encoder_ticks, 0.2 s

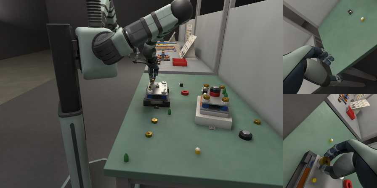R joints 120 20 63 136 43 24 -28, 360 7 940, 0 0 -100, 68 73 0, 18, tips 13 25 104, 20 55 105, 6 55 105, -9 37 47. L joints 163 16 -55 127 -43 -14 -58, 374 388 1016, 0 0 -100, -94 34 0, 37, tips 12 -15 105, 20 -64 105, 5 -64 105, -8 -34 55. Torso joints 723. Base. Camera -75 -910 1248, 35 86 -37, 93 -37 1
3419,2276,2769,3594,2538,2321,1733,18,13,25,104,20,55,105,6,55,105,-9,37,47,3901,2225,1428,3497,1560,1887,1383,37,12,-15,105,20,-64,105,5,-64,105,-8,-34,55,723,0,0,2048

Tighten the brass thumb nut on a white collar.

3427,2260,2770,3598,2555,2328,1780,3,20,51,92,17,40,100,5,41,99,-9,37,47,3901,2226,1427,3497,1560,1887,1382,37,12,-14,105,20,-64,105,5,-64,105,-8,-34,54,723,0,0,2048
